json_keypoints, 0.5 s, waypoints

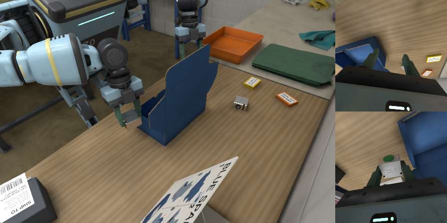R 530 -197 134, 16 -6 -98, 24 97 -1, 51. L 485 198 162, 17 -10 -98, 52 85 0, 66. Base. Camera 937 -479 595, -49 55 -68, 77 64 -4
{"right": {"points": [510.4, -190.7, 252.5, 521.5, -231.6, 134.8, 538.8, -163.1, 133.8]}, "left": {"points": [463.9, 210.4, 279.3, 507.0, 234.3, 161.8, 462.2, 161.4, 161.7]}, "base": [0.0, 0.0, 0.000]}

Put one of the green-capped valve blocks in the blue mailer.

{"right": {"points": [531.6, -77.0, 241.0, 550.3, -111.3, 123.0, 554.2, -46.7, 122.6]}, "left": {"points": [463.7, 210.3, 280.4, 507.0, 234.1, 163.0, 462.1, 161.2, 162.8]}}
